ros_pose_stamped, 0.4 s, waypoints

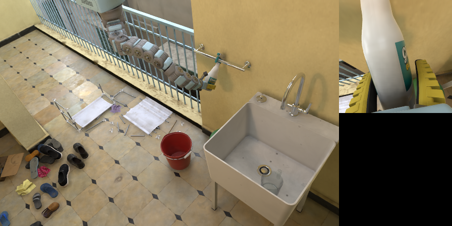R 698 254 868, 1 78 -62, 100 -1 1, 75. Base. Camera 1664 -873 2145, -56 42 -71, 71 69 -15
pose: {position: {x: 0.6978, y: 0.2539, z: 0.8683}, orientation: {x: -0.639, y: -0.634, z: -0.312, w: 0.304}}
gripper: {position: 0.0750}
base: {forward: 0.0000, left: 0.0000, turn_left: 0.000}

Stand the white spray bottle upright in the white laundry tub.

pose: {position: {x: 0.6969, y: 0.2610, z: 0.8884}, orientation: {x: -0.630, y: -0.623, z: -0.330, w: 0.325}}
gripper: {position: 0.0744}
base: {forward: -0.0002, left: -0.0001, turn_left: 0.000}
